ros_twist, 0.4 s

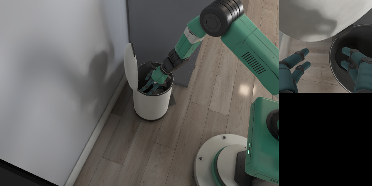R 615 -157 426, 49 21 -85, 5 -98 -21, 77, tips 18 -46 146, 18 46 146, -18 47 147, -18 -47 146. Camera 431 441 1336, 19 -50 -84, -94 -34 -1

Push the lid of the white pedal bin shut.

twist: {linear: {x: 0.070, y: 0.077, z: 0.099}, angular: {x: 0.18, y: -0.10, z: -0.66}}
gripper: {position: 0.078}
thumb: {thumb_x: 0.000, thumb_y: 0.000, thumb_z: 0.000}
index: {index_x: 0.000, index_y: 0.000, index_z: 0.000}
middle: {middle_x: 0.000, middle_y: 0.000, middle_z: 0.000}
ring: {ring_x: 0.000, ring_y: 0.000, ring_z: 0.000}
